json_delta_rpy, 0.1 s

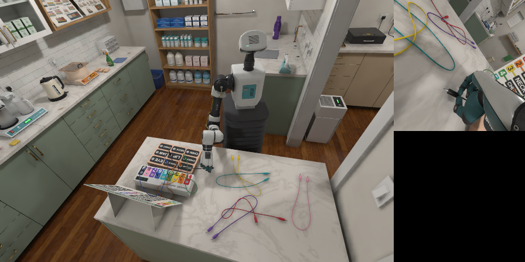R 457 -302 896, 0 -15 -99, 100 2 0, 0, tips 17 37 106, 19 53 108, 7 44 64, -10 41 57, -21 40 52. Base. Camera 1171 -270 1898, -73 -7 -68, -2 100 -9

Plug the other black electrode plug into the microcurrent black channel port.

{"arm": {"position": {"x": 4.9, "y": -6.5, "z": 20.2}, "rotation": {"roll": -1.1, "pitch": -0.8, "yaw": -0.2}}}
